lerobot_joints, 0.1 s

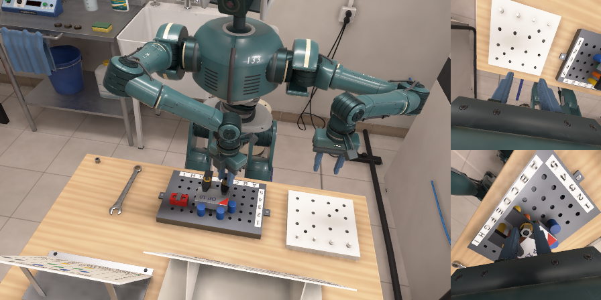R joints 106 7 -112 107 -80 67 131, 347 28 80, 1 -1 -100, 58 81 0, 26. L joints 85 76 -70 126 -82 103 -128, 343 310 187, 0 0 -100, 2 -100 0, 46. Torso joints 419. Base. Camera 1059 107 874, -72 -9 -68, -16 99 5
{"right_j1.pos": 106.0, "right_j2.pos": 7.0, "right_j3.pos": -111.8, "right_j4.pos": 107.2, "right_j5.pos": -80.1, "right_j6.pos": 67.3, "right_j7.pos": 130.7, "right_grip.pos": 24, "left_j1.pos": 84.9, "left_j2.pos": 75.9, "left_j3.pos": -69.5, "left_j4.pos": 126.2, "left_j5.pos": -81.6, "left_j6.pos": 103.1, "left_j7.pos": -127.9, "left_grip.pos": 41, "t1.pos": 419.4, "forward.pos": 0.0, "left.pos": 0.0, "turn_left.pos": 0.0}

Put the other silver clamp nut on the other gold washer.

{"right_j1.pos": 106.5, "right_j2.pos": 7.2, "right_j3.pos": -111.3, "right_j4.pos": 107.4, "right_j5.pos": -79.6, "right_j6.pos": 67.7, "right_j7.pos": 130.6, "right_grip.pos": 30, "left_j1.pos": 84.9, "left_j2.pos": 75.9, "left_j3.pos": -69.5, "left_j4.pos": 126.2, "left_j5.pos": -81.6, "left_j6.pos": 103.1, "left_j7.pos": -127.9, "left_grip.pos": 41, "t1.pos": 419.4, "forward.pos": 0.0, "left.pos": 0.0, "turn_left.pos": 0.0}
